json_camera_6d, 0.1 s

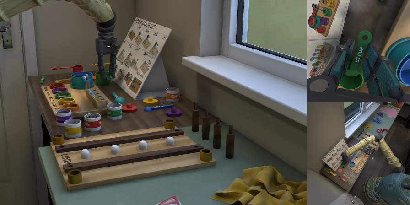R -194 -123 1829, 0 96 30, -92 11 -37, 29. Base. Camera 497, 0 -95 -30
{"arm": {"position": [-0.194, -0.123, 1.829], "rotation": [0.388, 0.272, -0.880, -0.922, 0.114, -0.371], "gripper": 0.029}, "base": [0.000, 0.000, 0.000]}

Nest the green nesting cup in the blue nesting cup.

{"arm": {"position": [-0.194, -0.123, 1.829], "rotation": [0.390, 0.272, -0.880, -0.921, 0.114, -0.373], "gripper": 0.011}, "base": [0.000, 0.000, 0.000]}
